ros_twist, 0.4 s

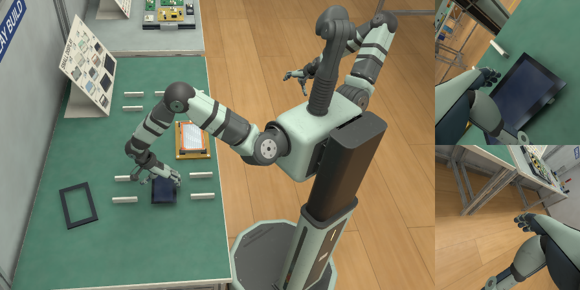R 418 -324 884, -1 0 -100, 100 -2 -1, 81, tips 13 -28 93, 18 106 93, 3 107 94, -10 107 91. L 314 443 833, 8 12 -99, 51 85 14, 81, tips 12 27 93, 18 -106 93, 3 -107 95, -10 -107 91. Base. Camera -524 852 2004, 54 -43 -72, -59 -81 4

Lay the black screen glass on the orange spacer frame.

right_twist: {linear: {x: 0.000, y: 0.000, z: 0.000}, angular: {x: 0.00, y: 0.00, z: 0.00}}
right_gripper: {position: 0.081}
right_thumb: {thumb_x: 0.000, thumb_y: 0.000, thumb_z: 0.000}
right_index: {index_x: 0.000, index_y: 0.000, index_z: 0.000}
right_middle: {middle_x: 0.000, middle_y: 0.000, middle_z: 0.000}
right_ring: {ring_x: 0.000, ring_y: 0.000, ring_z: 0.000}
left_twist: {linear: {x: 0.002, y: 0.005, z: -0.023}, angular: {x: 0.00, y: 0.00, z: 0.00}}
left_gripper: {position: 0.081}
left_thumb: {thumb_x: 0.000, thumb_y: 0.000, thumb_z: 0.000}
left_index: {index_x: 0.000, index_y: 0.000, index_z: 0.000}
left_middle: {middle_x: 0.000, middle_y: 0.000, middle_z: 0.000}
left_ring: {ring_x: 0.000, ring_y: 0.000, ring_z: 0.000}
cmd_vel: {linear: {x: 0.000, y: 0.000}, angular: {z: 0.000}}
